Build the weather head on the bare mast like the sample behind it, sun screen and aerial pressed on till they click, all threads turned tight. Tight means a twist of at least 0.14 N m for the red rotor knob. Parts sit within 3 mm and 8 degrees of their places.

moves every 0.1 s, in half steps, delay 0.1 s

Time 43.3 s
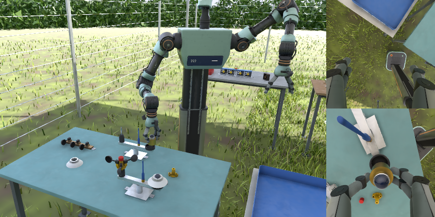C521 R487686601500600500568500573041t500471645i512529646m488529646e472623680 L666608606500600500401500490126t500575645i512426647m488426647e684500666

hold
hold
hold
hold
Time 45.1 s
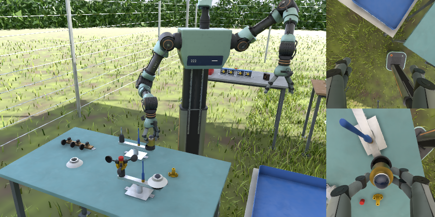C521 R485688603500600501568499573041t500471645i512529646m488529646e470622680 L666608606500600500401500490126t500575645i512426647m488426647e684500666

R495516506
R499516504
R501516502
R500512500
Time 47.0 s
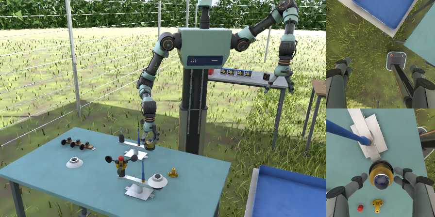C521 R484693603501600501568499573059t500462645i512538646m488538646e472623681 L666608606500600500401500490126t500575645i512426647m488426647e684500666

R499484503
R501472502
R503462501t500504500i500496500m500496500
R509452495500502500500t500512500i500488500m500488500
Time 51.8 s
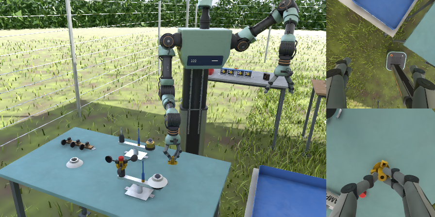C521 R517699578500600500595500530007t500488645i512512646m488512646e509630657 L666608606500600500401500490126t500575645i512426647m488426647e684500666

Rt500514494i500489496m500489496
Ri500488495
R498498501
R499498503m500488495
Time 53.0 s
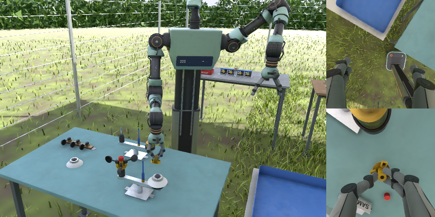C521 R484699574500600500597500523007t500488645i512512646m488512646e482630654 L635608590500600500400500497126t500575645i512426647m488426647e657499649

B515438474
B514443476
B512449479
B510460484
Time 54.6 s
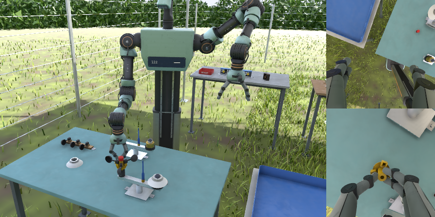C521 R443698572500600500599500514007t500488645i512512646m488512646e447630651 L594608574500600500400500506126t500575645i512426647m488426647e622500631

R497494508
R492488515500502500500
R487476531500506500500
R487462549501514497500
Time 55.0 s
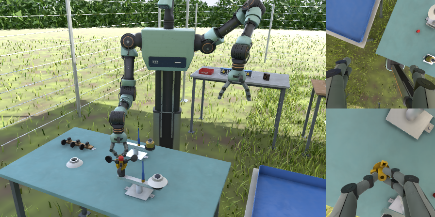C521 R441695576500600500599500511007t500488645i512512646m488512646e446631655 L594608574500600500400500506126t500575645i512426647m488426647e622500631

R490446568501522497500
R491436583501532497500i500487495m500487495
R489432589499538498500t500516492i500485494m500486494
R484434584499538498500t500518491i500484493m500484493
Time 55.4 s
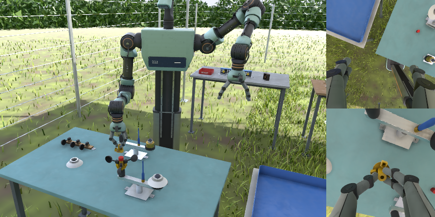C521 R440684591501600499600499491007t500488645i512512646m488512646e441631670 L594608574500600500400500506126t500575645i512426647m488426647e622500631

R482434579499540498500t500519491i500484493
R480436575499540498500
R478438572498538496500
R478440572498538496500
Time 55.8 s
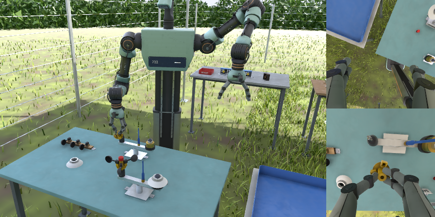C521 R435669608502600497592497461007t500488645i512512646m488512646e427627686 L594608574500600500400500506126t500575645i512426647m488426647e622500630

R484454562500532496500
R492468551503524496500
R502482539503516496500t500517492i500485494m500486494
R510492529t500513494i500488495m500489495
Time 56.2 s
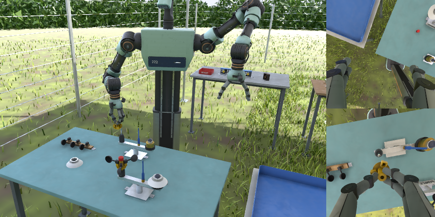C521 R434663618504600497585495447007t500488645i512512646m488512646e410617694 L594608574500600500400500506126t500575645i512426647m488426647e622500630

R508498516
hold
hold
hold
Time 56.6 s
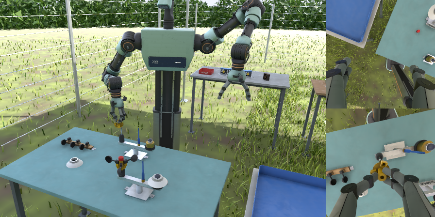C521 R435663619504600497585495447007t500488645i512512646m488512646e410616696 L595608574500600500400500506126t500575645i512426647m488426647e622500630

hold
hold
R501498502
hold
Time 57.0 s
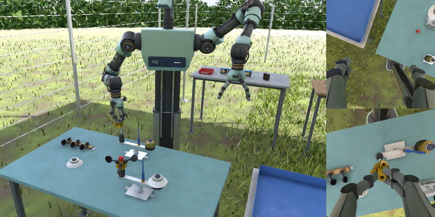C521 R435663619504600498585495447007t500488645i512512646m488512646e410616696 L594608574500600500400500506126t500575645i512426647m488426647e622500630

hold
hold
hold
R502502508
R507504514
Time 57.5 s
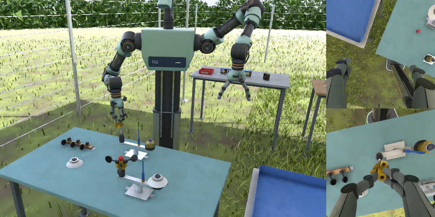C521 R435663619504600497585495447007t500488645i512512646m488512646e411616696 L594608574500600500400500506126t500575645i512426647m488426647e622500630

R512506523
R514510527
R511514521
R506518512
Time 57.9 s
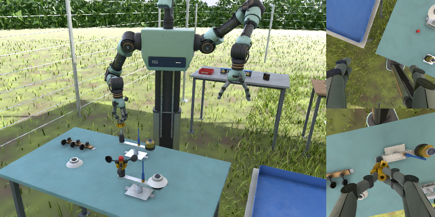C521 R438665623504600497585495447007t500488645i512512646m488512646e416616702 L594608574500600500400500506126t500575645i512426647m488426647e622500630

R503524505
R499530503
R499538503
R499544503
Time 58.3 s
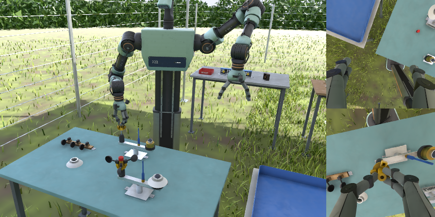C521 R438672624504600498585495447007t500488645i512512646m488512646e421618704 L594608574500600500400500506126t500575645i512426647m488426647e622500630

R499540503500502500500
R501532502
R501524502
R501516502t500515493i500486494m500487495
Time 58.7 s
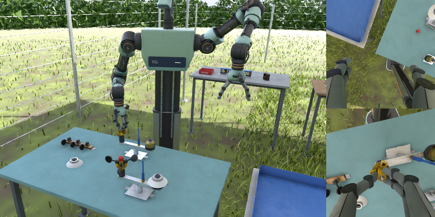C521 R438679624504600498584495446007t500487645i512512646m488512646e426619704 L594608574500600500400500506126t500575645i512426647m488426647e622500630

Rt500518492i500485493m500486494
Rt500520490i500484492m500484493
hold
Ri500484493
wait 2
Rt500510496i500492497m500492497
Rt500501500i500499500m500499500
Rt500499500i500501500m500501500
Rt500498500i500502500m500503500
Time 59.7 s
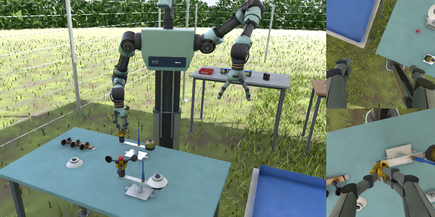C521 R438680624504600498584495446010t500486646i512513646m488513647e427620704 L594608574500600500400500506126t500575645i512426647m488426647e622500630

Rt500497500i500504500m500504500
R499498503t500494500i500507500m500507500
Rt500494500m500507500
hold
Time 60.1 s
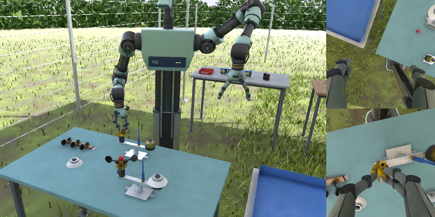C521 R438680624504600498584495446019t500481646i512517646m488517646e427620704 L594608574500600500400500506126t500575645i512426647m488426647e622500630

Rm500502500
R499494503
R499486503
R499474503
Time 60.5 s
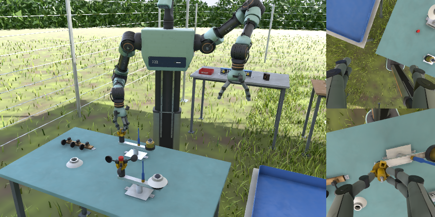C521 R438679624504600498584495446025t500478646i512520646m488521646e426619704 L594608574500600500400500506126t500575645i512426647m488426647e622500630

R498466501t500501500
R491456500m500499500
R480454501501500502500
R464464505502500504500
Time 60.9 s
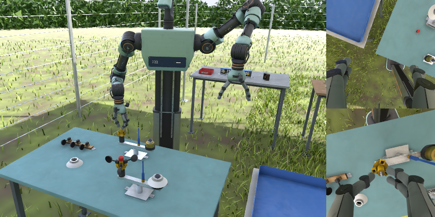C521 R436671624504600498584496446024t500479645i512520646m488520646e417616703 L595608574500600500400500506126t500575645i512426647m488426647e622500630

R451482505502498504500
R441502507504496503500
R433518509504496500500
R423536512504494500500
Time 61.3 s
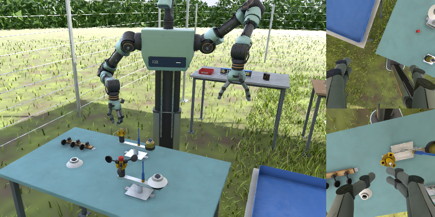C521 R426669625501600500585499448023t500479645i512520646m488520646e394602698 L594608574500600500400500506126t500575645i512426647m488426647e622500630

R415550509503490501500
R411558509500488500500
R413558510500490500500
R412560513498490501500
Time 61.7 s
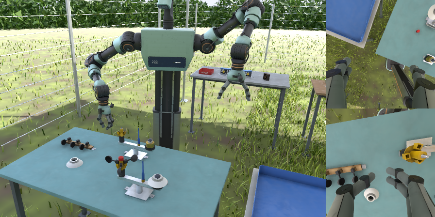C521 R407682627502600502589500454023t500479645i512520646m488520646e383589694 L594608574500600500400500506126t500575645i512426647m488426647e622500630

R414558516496492502500
R416554520496492502500
R418552524499494503500
R429544523499496503500
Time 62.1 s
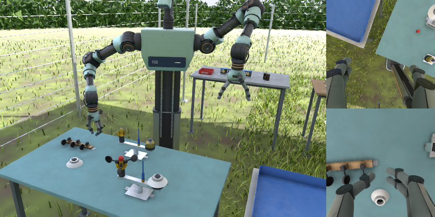C521 R389694630501600501591500459023t500479645i512520646m488520646e383588694 L594608574500600500400500506126t500575645i512426647m488426647e622500630

R444534522
R461524515498498501500
R477514512
R490506507
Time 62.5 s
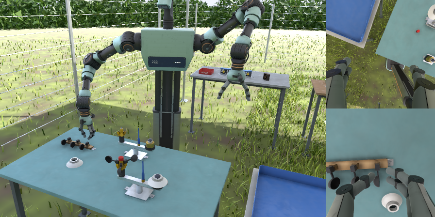C521 R380699633500600500592500460023t500479645i512520646m488520646e384590694 L594608574500600500400500506126t500575645i512426647m488426647e622500630

hold
hold
hold
hold
R500506500
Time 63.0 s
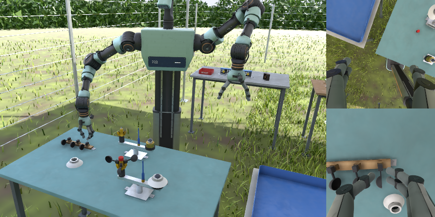C521 R379700634500600500592500460023t500479645i512520646m488520646e384590694 L594608574500600500400500506126t500575645i512426647m488426647e622500630

R500516500
R500526500
R501534502
R501536502
